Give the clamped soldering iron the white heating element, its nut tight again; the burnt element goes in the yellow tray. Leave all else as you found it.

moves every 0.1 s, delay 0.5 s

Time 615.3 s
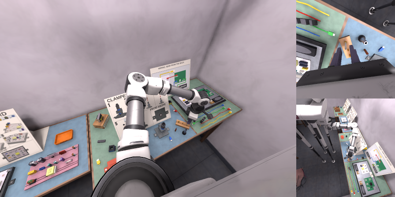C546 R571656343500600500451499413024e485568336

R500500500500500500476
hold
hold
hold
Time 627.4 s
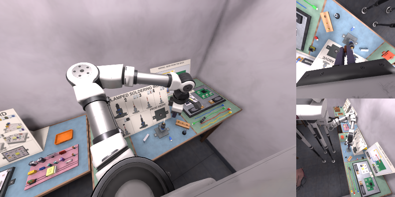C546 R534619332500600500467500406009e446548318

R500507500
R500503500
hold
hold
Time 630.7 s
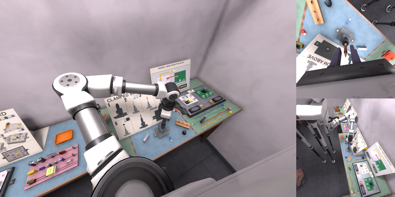C546 R523632331500600499470499405028e437555314

R500478500
R500471500500500500508
R504471500500501500500
R510477499500503500500
R523485499500504500500
R536493498500505500500
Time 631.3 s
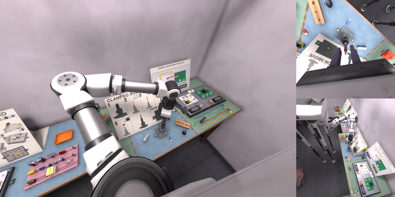C546 R523629331500600499470499405028e437553313

R547502497500507500500
R552511497500508500500e547507531
R551521498500509499500
R546530498500509499500
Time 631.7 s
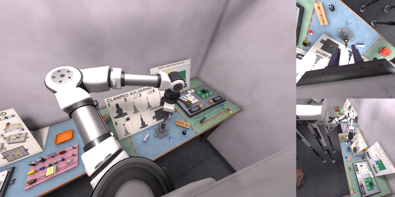C546 R526618331500600500468500405036e438548312

R539538498500509500500
R532544498500508500500
R522547499500508500500
R514547499501507499500
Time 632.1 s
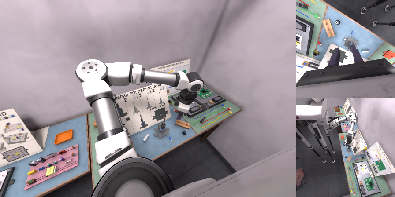C546 R545620330499600500459499409036e454548322

R507539500501504499500
R503529500500502499500
R501519500500501500500
R500513500
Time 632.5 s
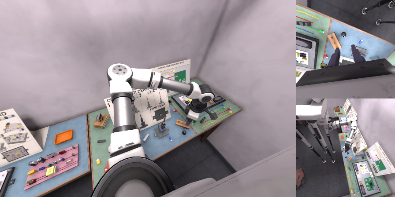C546 R560636329499600499448499415036e471556331

R500508500
R500505500
hold
hold
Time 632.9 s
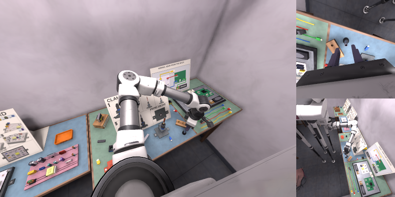C546 R563651329500600499443499418036e477564335

hold
R499503500500500500497
R498508500500500500497
R498514500
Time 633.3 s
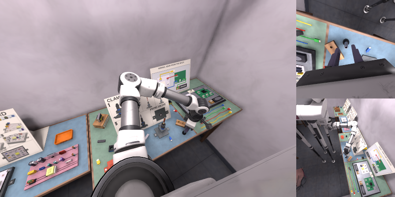C546 R563654328500600499443499418036e478567335

R499518500
R500518500
R500515500
R500510500
R500506500
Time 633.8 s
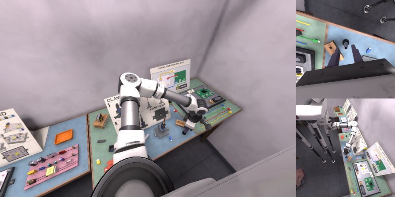C546 R563656328500600500443499418036e478567335

hold
R500501500
R500500500500500500467
hold
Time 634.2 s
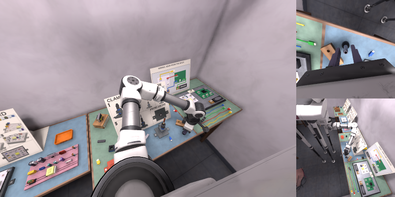C546 R563663328500600499443499418033e479571336

hold
hold
hold
hold
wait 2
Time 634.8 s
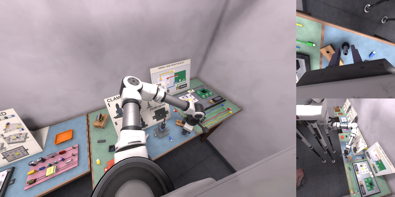C546 R563664328500600499443499418033e479572336

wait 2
R500497500
R500492500
R500484500
R500475500500499500500
R499464500500498500500
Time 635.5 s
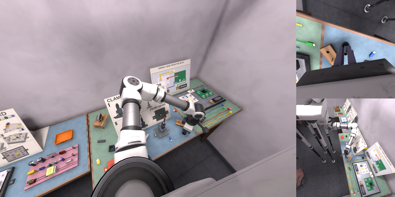C546 R563664328500600499443499418012e479572336

R498454500500496500500
R494448500500494500500
R491446500500494500500
R486447501499493500500e479476489
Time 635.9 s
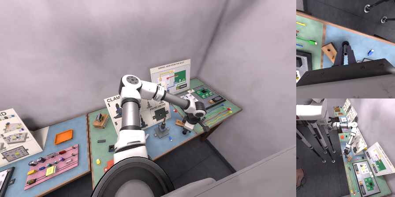C546 R563659329500600500443499418012e479570336

R482448501499492500500
R475451501500492500500
R469454501500492500500
R462460502499492500500
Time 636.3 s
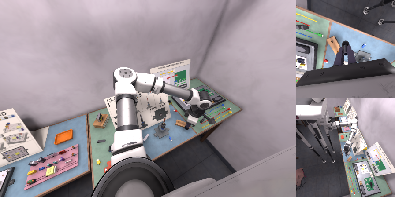C546 R561640329500600500448500414012e475560333

R456467503499493501500
R452478503500494501500e457494472
R452488503500495501500e459501473
R459499503500496500500
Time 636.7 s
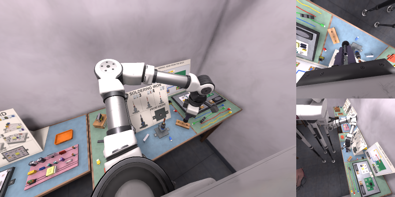C546 R551617329500600500459500409012e461547325

R470508502500497500500
R484518501
R494524501
R499524501
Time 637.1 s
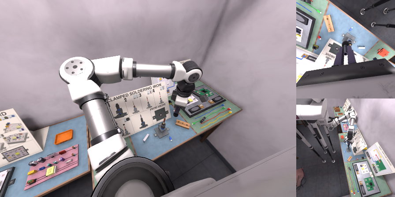C546 R534607330500600500467500406012e448543317

R500519500
R500513500500499500500
R500508500
hold
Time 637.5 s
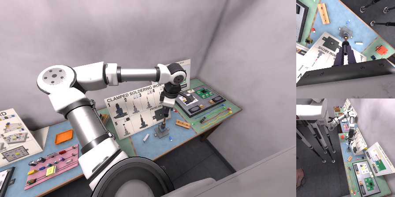C546 R524611331500600500470500405012e437546309

hold
hold
R500501499
R499503499
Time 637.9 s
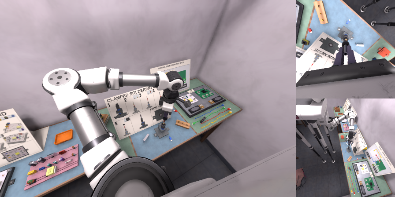C546 R524619331500600500471500404012e436549311

R499505499
R499506500
R499506500
R500505500
R500505500
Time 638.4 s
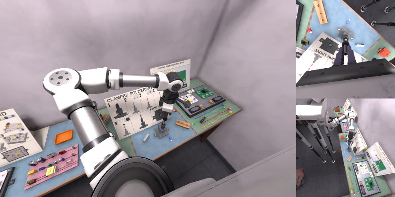C546 R524619331500600500471500404012e436549311

R500506500
R500506500
R500505500
R500505500
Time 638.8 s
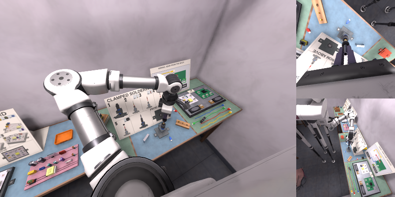C546 R523622331500600500471500404012e436550311

R500506500
R500506500
R500506500
R500505500
